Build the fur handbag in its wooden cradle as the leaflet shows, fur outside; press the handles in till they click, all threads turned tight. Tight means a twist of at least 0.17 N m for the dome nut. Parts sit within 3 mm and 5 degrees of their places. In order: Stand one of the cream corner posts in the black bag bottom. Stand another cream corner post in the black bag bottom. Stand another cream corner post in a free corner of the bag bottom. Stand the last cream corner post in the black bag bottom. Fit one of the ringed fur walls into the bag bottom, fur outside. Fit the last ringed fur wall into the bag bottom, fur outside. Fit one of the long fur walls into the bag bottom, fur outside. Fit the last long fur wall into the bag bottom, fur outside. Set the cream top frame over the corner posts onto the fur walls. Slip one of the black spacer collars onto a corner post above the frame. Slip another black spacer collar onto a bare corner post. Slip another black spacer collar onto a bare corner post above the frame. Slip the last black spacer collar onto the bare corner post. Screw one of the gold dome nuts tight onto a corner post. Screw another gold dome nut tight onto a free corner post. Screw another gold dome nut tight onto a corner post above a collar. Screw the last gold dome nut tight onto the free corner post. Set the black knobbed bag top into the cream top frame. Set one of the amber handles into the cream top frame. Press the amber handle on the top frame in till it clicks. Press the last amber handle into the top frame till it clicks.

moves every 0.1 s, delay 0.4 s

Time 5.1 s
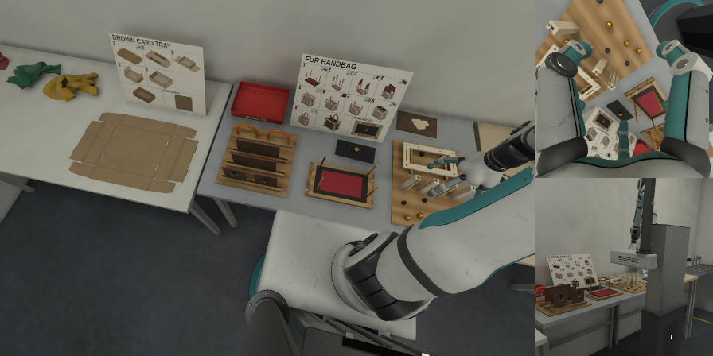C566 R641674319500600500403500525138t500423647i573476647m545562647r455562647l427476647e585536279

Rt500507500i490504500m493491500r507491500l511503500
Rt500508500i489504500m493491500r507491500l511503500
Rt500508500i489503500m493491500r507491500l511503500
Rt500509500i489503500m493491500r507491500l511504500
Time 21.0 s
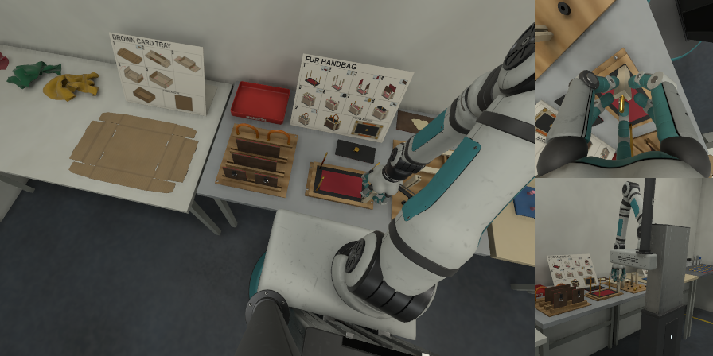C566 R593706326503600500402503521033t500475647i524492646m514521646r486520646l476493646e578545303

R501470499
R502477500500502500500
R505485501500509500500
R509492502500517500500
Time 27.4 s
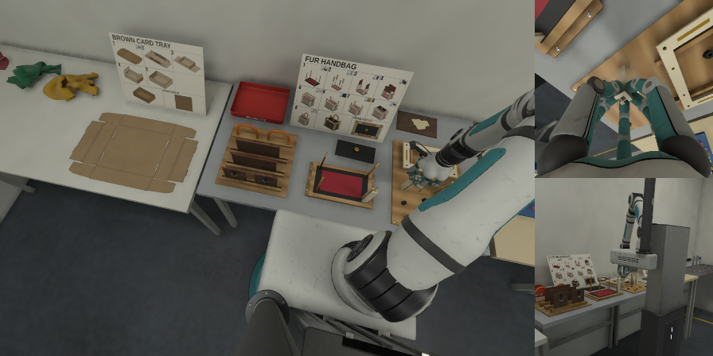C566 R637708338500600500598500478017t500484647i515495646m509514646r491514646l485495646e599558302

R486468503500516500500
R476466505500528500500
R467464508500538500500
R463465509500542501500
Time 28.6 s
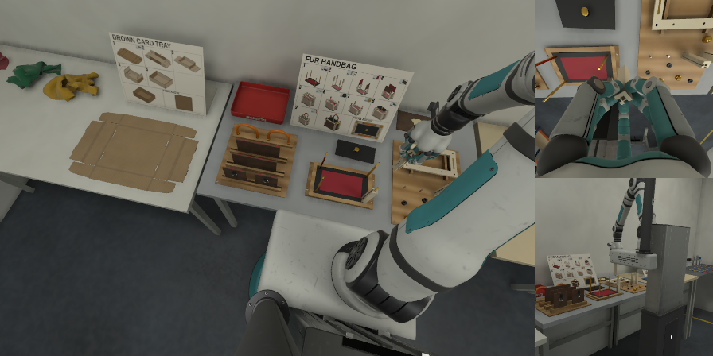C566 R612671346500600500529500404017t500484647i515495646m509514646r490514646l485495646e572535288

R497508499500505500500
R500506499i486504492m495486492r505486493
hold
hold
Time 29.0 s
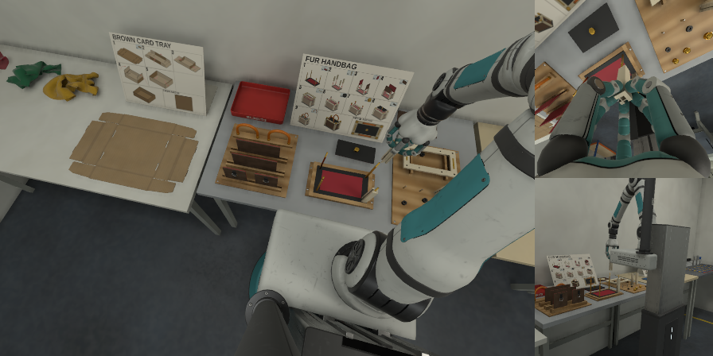C566 R601667349499600501481501402017t500484647i515495646m509514646r490514646l485495646e567532285

hold
hold
hold
R501500498
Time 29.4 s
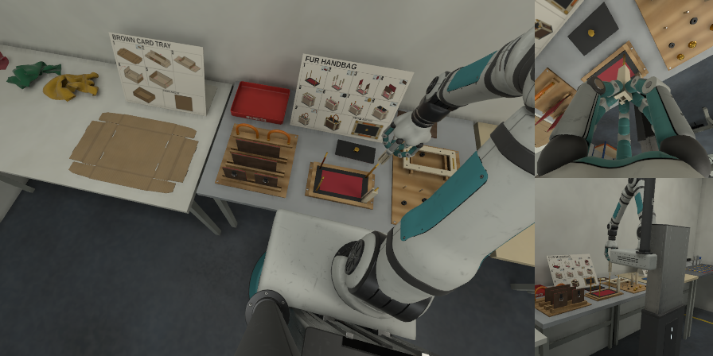C566 R600669349499600501477501403018t500484647i515495646m510514646r490514646l485495646e567533287

hold
R501499499m496486493r504486492l516504491
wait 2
R500502498
R500505499501499501500
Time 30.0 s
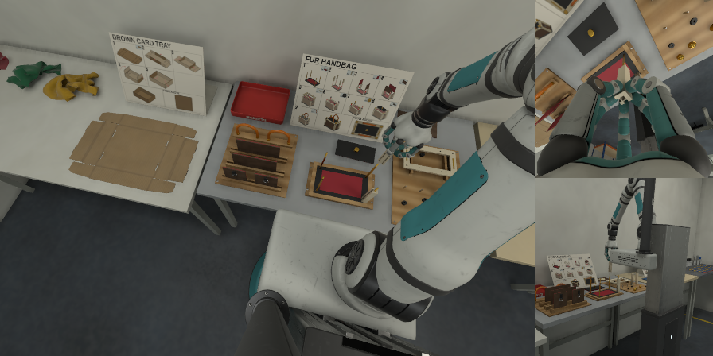C566 R600669349499600501477501403017t500483647i515495646m510514646r490514646l485495646e567533287

R501506499
R501505499
R500504499
R500504498
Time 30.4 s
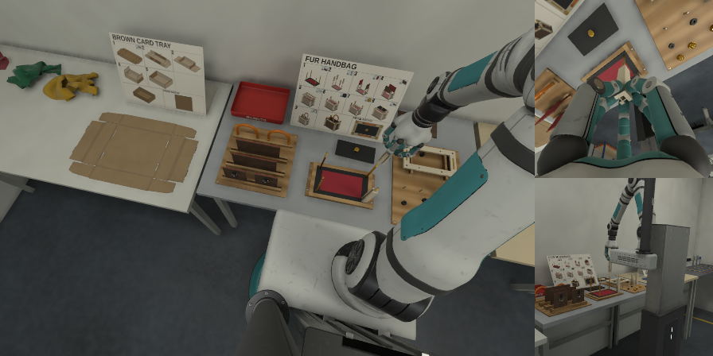C566 R600670349499600501477501403018t500483647i515495646m510514646r490514646l485495646e567533287

R500502498
hold
hold
R500505499t500514493m496486493r503486493
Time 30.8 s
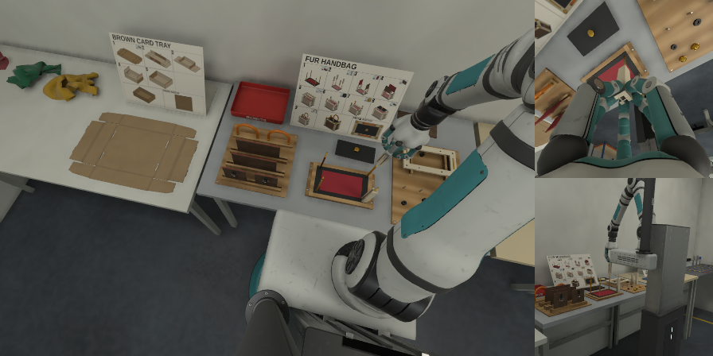C566 R600673349498600502478501402018t500483647i515495646m510514646r490514646l485495646e568534289

R500511499
R500520500500499499500
R500527500
R500531499
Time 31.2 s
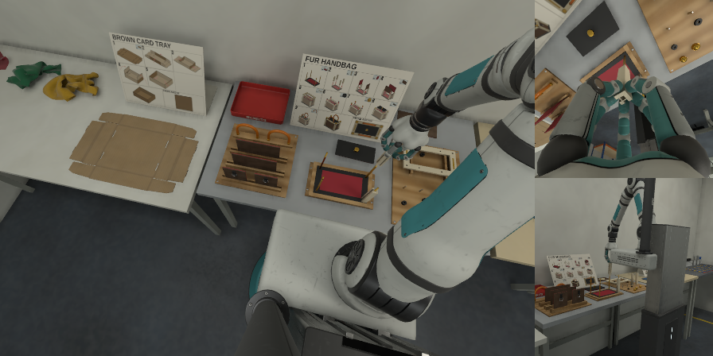C566 R600673349498600502478501402018t500483647i515495646m510514646r490514646l485495646e569534289

R500532499
R500533499
R500533499
R501529499
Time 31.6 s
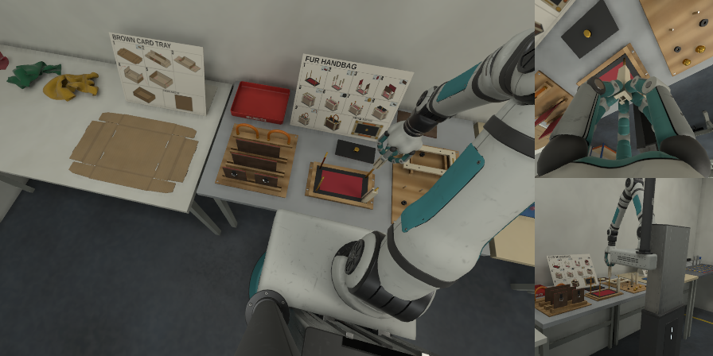C566 R600682350499600501479501402018t500483647i515495646m510514646r490513646l485495646e571538295

R501525499
R500518498i485504491m497487493l516503491
R500511498
R500504499
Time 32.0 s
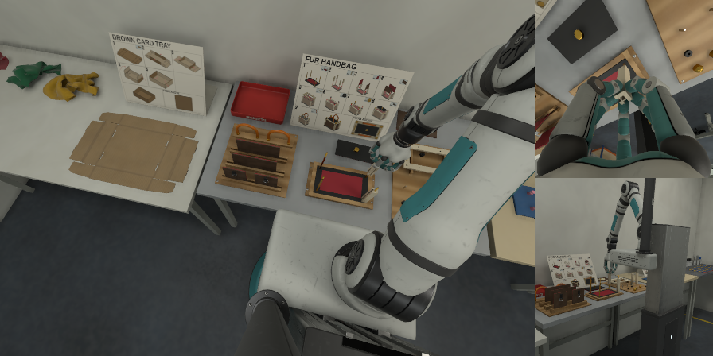C566 R600697350499600501479501402018t500483647i515495646m510514647r490513646l485495646e577546304

Rt500511495i489503494m497490496r503491496l512503494
Rt500504498i496501498m499497499r501497499l504501498
Rt500499500i501500500m501500500r499500500l499500500
Rr499500500
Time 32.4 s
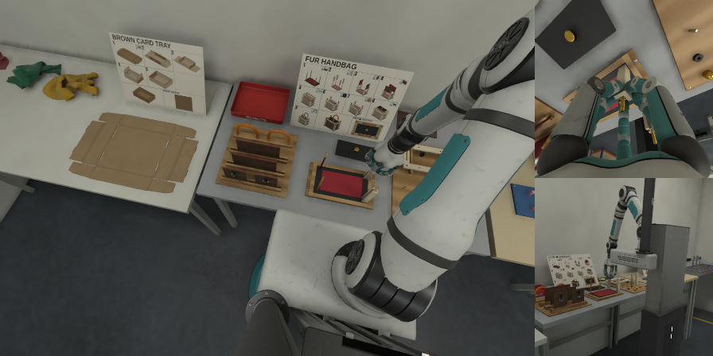C566 R600705349499600502479501402018t500483647i515495646m510514646r490513646l485495646e579551309

Rt500499500i501500500m501500500r499500500
Ri501500500m501501500r499501500l500500499
Rt500497499i503499499m502502499r498502499l497499499
Rt500493499i507497500m505506500r495506500l493498500
Rt500493499r495506500l493498500
Rt500496500i504499501m502503501r497504501l495499501
Rm500501500r500501500
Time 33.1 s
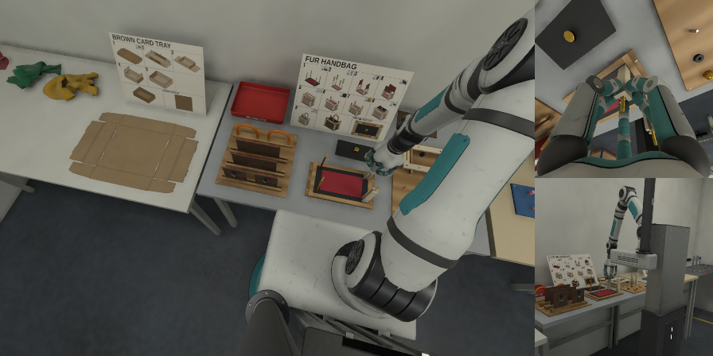C566 R600706350499600502479501402022t500481648i518494646m511516647r489515647l483494647e579551309

Rt500501500
hold
hold
R500493499l501500500
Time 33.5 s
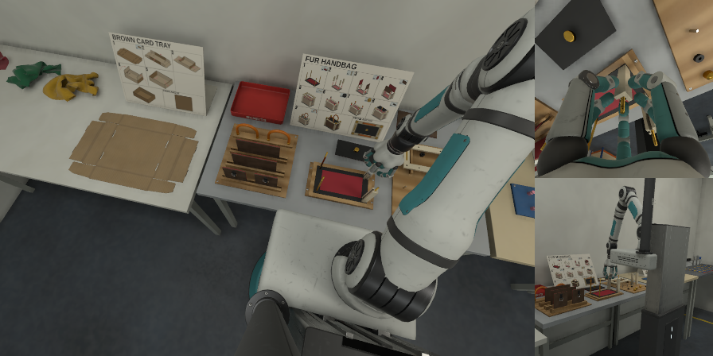C566 R600706350499600502479501402035t500474647i524492646m515521647r485521647l477492646e579551309

R500485499
R500475498
R501468498
R502468499
R506473498
R518481495
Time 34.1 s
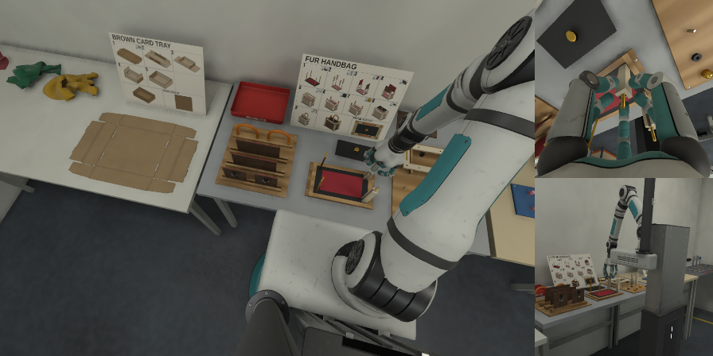C566 R600703349499600502479501402034t500475647i524493647m514520647r485521647l476492647e578549308

R531489491
R546495487
R556499485
R560503483499501499500
